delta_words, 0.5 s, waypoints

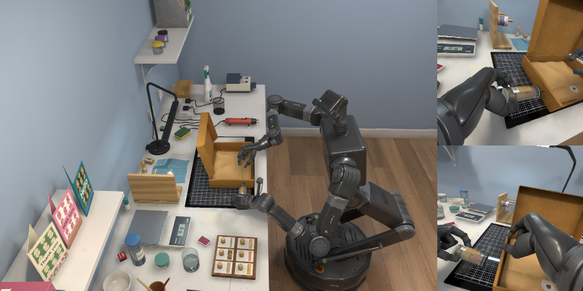R 63 1272 1422, -42 77 -48, -91 -39 16, 8, tips 15 31 125, 15 62 125, 6 44 75, -10 40 66, -22 39 60. L 54 1366 1278, 6 68 73, 100 -2 -7, 32, tips 15 -23 124, 24 -70 125, 6 -69 125, -10 -40 63, -21 -39 56. Base. Camera 1436, -3 63 78, 100 5 0

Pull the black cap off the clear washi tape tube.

R right 0 open 1t500500500i500501500m500500499r500500500l500500500 L left 4 up 56 away 12 tipaway 14 ccw 1 tipright 11 close 15t504462486i497520494m500519493r500499495l500499496 B500500500
